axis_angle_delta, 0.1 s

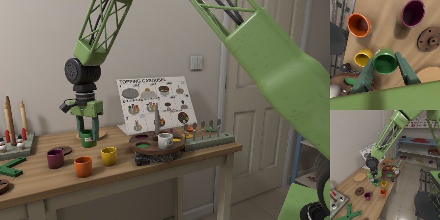R 810 97 92, 0 0 -100, 96 28 0, 53. Base. Camera 121 526 376, 60 -77 -23, -79 -61 0

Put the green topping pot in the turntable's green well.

position: -3.5 -3.5 1.8; rotation: 0.11 0.70 -0.71 0.7; gripper: 4.4
base: 0.0 0.0 0.0
